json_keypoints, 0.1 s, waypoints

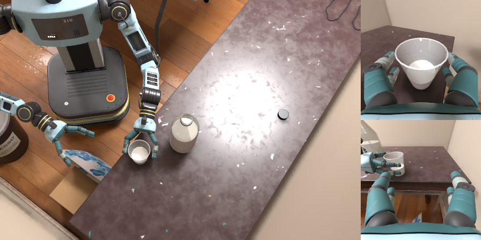R 622 30 105, 65 72 -25, 74 -68 -1, 112, tips 18 -67 131, 19 66 131, -19 66 131, -19 -66 131. L 658 242 58, 92 -32 -24, -33 -94 0, 95, tips 18 56 131, 19 -56 131, -19 -56 131, -19 56 131. Camera 1103 247 1434, -37 11 -92, 17 98 5
{"right": {"points": [543.6, -56.2, 134.3, 573.7, 74.1, 105.2, 670.7, -14.9, 104.5], "thumb": [18.5, -66.5, 131.2], "index": [18.6, 66.3, 131.2], "middle": [-18.6, 66.3, 130.9], "ring": [-18.6, -66.3, 131.1]}, "left": {"points": [548.0, 280.9, 87.3, 638.8, 188.0, 58.0, 676.9, 296.9, 58.1], "thumb": [18.2, 55.8, 130.9], "index": [18.6, -55.7, 131.4], "middle": [-18.6, -55.9, 131.2], "ring": [-18.6, 56.0, 131.3]}}

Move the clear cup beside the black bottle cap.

{"right": {"points": [543.6, -56.2, 133.4, 573.5, 74.3, 104.7, 670.8, -14.5, 104.9], "thumb": [18.5, -65.9, 130.5], "index": [18.6, 66.5, 131.1], "middle": [-18.6, 66.6, 131.0], "ring": [-18.6, -65.8, 130.9]}, "left": {"points": [548.0, 280.9, 86.3, 643.0, 199.5, 58.0, 673.0, 284.7, 57.8], "thumb": [18.2, 42.8, 130.9], "index": [18.6, -43.7, 131.4], "middle": [-18.6, -42.6, 131.2], "ring": [-18.6, 43.8, 131.3]}}
